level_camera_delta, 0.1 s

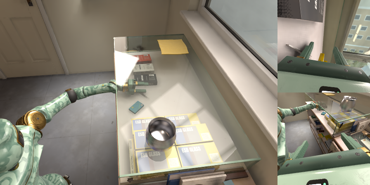R -239 636 45, 33 40 85, 93 -27 -24, 110. L 53 793 792, 99 14 10, 15 -98 -13, 65. Camera 1606, 1 73 69, 100 -1 0

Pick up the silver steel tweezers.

R500500500500500500500 L482504503500490501501
